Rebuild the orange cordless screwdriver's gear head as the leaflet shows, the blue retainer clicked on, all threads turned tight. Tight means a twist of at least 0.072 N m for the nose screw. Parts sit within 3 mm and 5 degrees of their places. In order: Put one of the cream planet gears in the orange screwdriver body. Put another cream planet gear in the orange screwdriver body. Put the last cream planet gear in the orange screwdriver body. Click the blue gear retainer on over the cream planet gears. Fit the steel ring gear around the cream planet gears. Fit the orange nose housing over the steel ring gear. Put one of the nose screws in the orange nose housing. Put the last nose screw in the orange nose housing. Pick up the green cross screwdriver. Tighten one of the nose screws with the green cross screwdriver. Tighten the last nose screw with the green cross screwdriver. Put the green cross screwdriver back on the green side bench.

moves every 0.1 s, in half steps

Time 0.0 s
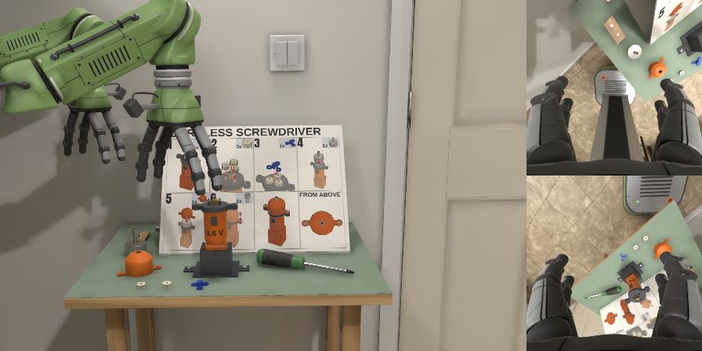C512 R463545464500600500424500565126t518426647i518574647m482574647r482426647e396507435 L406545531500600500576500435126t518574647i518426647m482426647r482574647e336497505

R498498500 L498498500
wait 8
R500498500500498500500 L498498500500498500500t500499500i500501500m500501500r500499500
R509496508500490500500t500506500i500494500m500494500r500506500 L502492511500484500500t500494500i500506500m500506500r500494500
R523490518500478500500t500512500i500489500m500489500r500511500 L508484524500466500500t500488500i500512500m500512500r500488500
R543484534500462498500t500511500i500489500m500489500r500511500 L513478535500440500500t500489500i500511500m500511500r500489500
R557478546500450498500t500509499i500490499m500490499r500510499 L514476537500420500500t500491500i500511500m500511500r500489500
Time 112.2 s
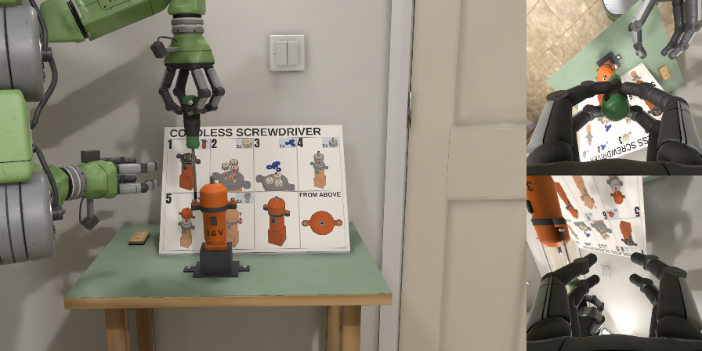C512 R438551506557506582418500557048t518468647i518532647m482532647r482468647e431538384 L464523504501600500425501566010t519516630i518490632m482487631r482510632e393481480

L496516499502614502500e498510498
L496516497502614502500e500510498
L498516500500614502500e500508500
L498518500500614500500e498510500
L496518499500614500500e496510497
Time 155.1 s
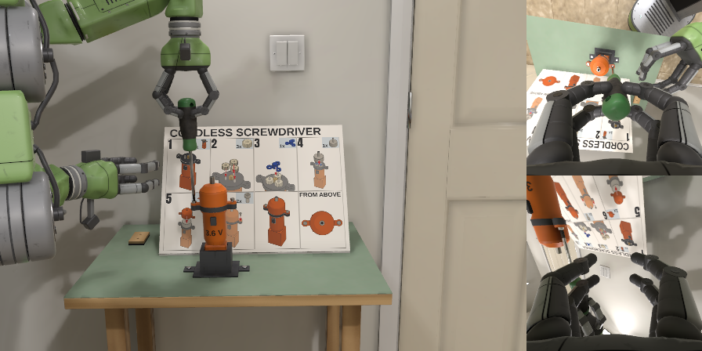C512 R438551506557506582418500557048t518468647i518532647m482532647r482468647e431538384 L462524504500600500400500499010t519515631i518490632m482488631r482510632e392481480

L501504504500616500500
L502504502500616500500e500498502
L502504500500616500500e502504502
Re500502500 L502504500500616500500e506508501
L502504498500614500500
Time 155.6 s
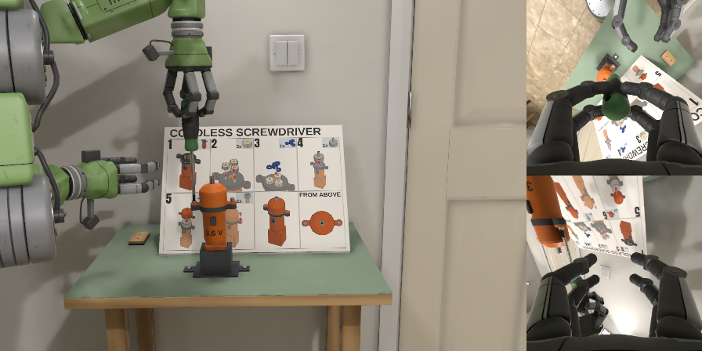C512 R438551506557506582418500557048t518468647i518532647m482532647r482468647e431538384 L464525505500600500447500585010t519515631i518490632m482488631r482510633e393481480

Re500496500 L503502496500614500500e502502500
L501502496500616500500e502504498
L501502496500616500500e502506498
L501502494500614500500
Re500500500 L501502494500614500500e500502498
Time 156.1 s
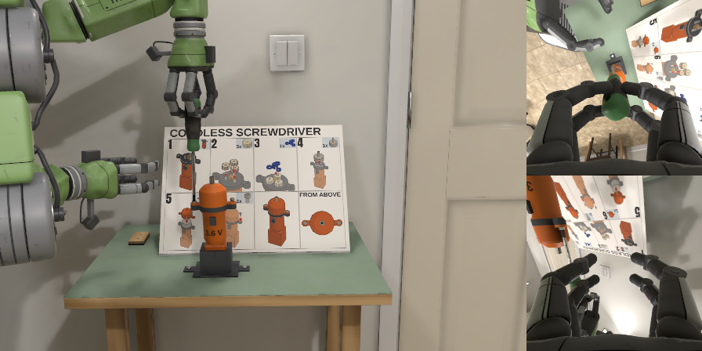C512 R438551506557506582418500557048t518468647i518532647m482532647r482468647e431538384 L465525504500600500543500590010t519515631i518489632m482488631r482510632e394480480

L499502496500610500500e498508498
L497502495500586498500
L498498500500472500500e500498500
hold
hold
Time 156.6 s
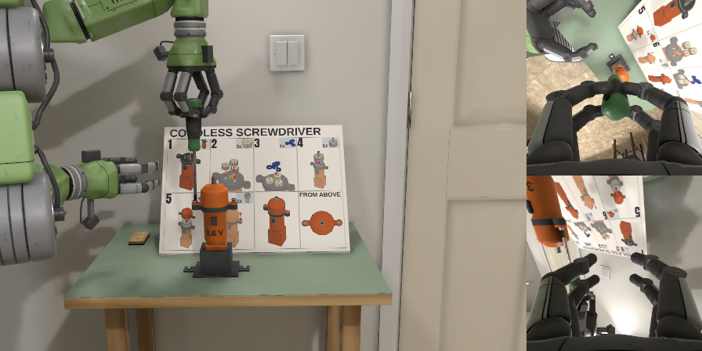C512 R438551506557506582418500557048t518468647i518532647m482532647r482468647e431538384 L465524504500600500557500582010t519515631i518489632m482488631r482510632e394480480

L498500500500500500500
L496500499
hold
hold
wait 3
L498500500500516500500
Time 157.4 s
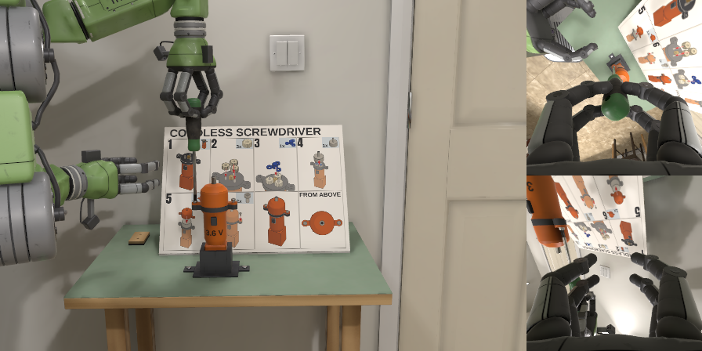C512 R438551506557506582418500557048t518468647i518532647m482532647r482468647e431538384 L465524504500600500558500581010t519515631i518489632m482488631r482510632e394480480

Re500500502 L498502498500530500500e502508500
L496504497500538500500
L496504497500538500500
L496504497500540500500
L498502498500538500500e498504500
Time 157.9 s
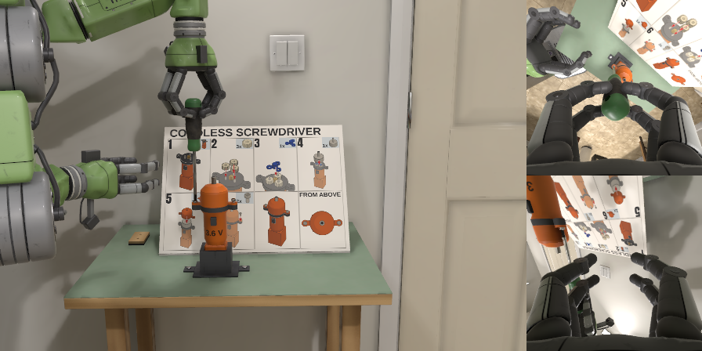C512 R438551506557506582418500557048t518468647i518532647m482532647r482468647e431538384 L465524504500600500582500558010t519515631i518489632m482488631r482510632e394480480

L498498500500498500500e500500500
hold
Lt500485489i500521485m500518489r500481488
hold
hold
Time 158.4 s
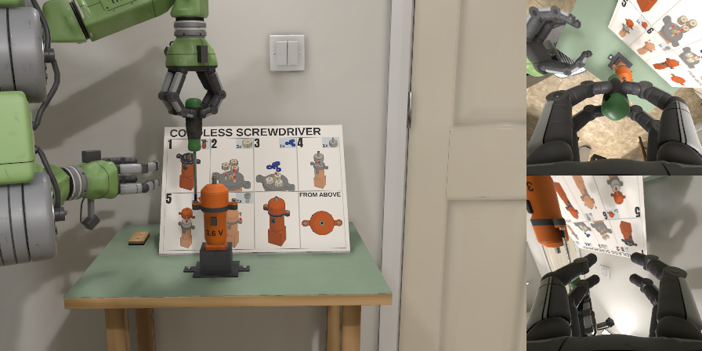C512 R438551506557506582418500557048t518468647i518532647m482532647r482468647e431538384 L465524504500600500579500561009t520514630i518489632m482488631r482510632e394480480

hold
L498498500500492500500
L498498500500484500500
L498496502500486500500
L496494501500484500500
